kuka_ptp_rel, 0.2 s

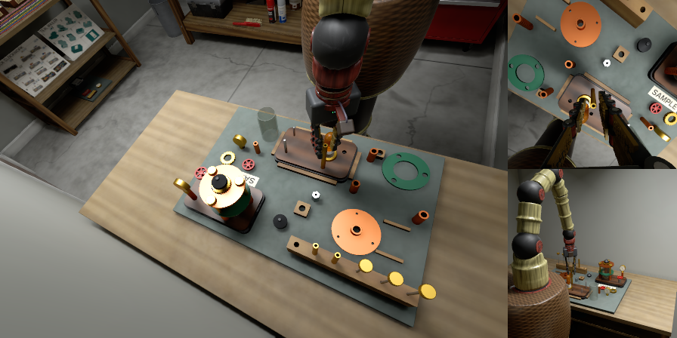R joints -28 19 39 101 -1 21 151, 455 222 149, 1 0 -100, 84 -55 1, 26. Torso joints 414. Base. Camera 753 421 668, -22 -47 -85, -72 67 -19

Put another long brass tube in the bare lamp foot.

PTP_REL {A1 0.07, A2 -1.25, A3 -0.66, A4 0.57, A5 0.04, A6 1.32, A7 -0.11}
